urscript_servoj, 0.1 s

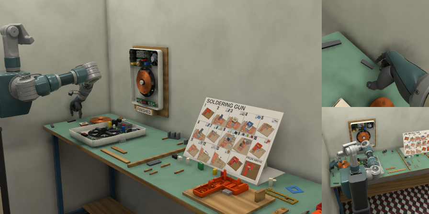R joints 100 3 -117 80 -48 35 135, 480 212 44, 0 0 -100, -15 99 0, 48, tips 15 4 124, 15 90 125, 6 43 74, -10 40 66, -22 39 59. Torso joints 613. Base. Camera -513 -1896 605, 61 76 -22, 78 -63 -1
servoj([1.7428, 0.0520, -2.0340, 1.4035, -0.8297, 0.6193, 2.3588])
rq_move(127)
set_thumb([0.015, 0.004, 0.124])
set_index([0.015, 0.090, 0.125])
set_middle([0.006, 0.043, 0.074])
set_ring([-0.010, 0.040, 0.066])
set_little([-0.022, 0.039, 0.059])
set_torso([0.613])
set_base([0.000, 0.000, 0.0000])

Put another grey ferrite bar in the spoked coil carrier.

servoj([1.7440, 0.0515, -2.0401, 1.4144, -0.8338, 0.6080, 2.3656])
rq_move(128)
set_little([-0.021, 0.039, 0.059])
set_base([0.000, 0.000, 0.0001])
